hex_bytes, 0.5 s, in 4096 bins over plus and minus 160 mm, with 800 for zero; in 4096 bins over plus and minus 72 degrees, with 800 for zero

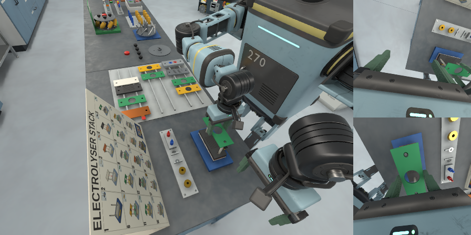R 179 484 358, 0 100 0, -94 0 -35, 55. L 211 393 112, 0 100 0, -36 0 93, 110. Base. Camera 619, 4 76 64, 100 -6 0

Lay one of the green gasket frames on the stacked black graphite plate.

80A7FBA9F80080080085D800800800800800800000800800800
